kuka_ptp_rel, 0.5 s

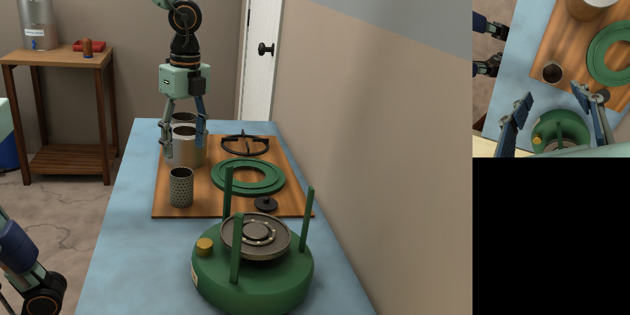R joints -25 31 -20 107 14 45 49, 499 69 179, 0 -1 -100, 79 62 0, 80. Torso joints 396. Base. Camera 497 -784 568, 13 89 -44, 99 -11 7

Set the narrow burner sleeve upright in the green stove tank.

PTP_REL {A1 -1.64, A2 3.41, A3 0.73, A4 0.94, A5 2.17, A6 -4.10, A7 0.49}
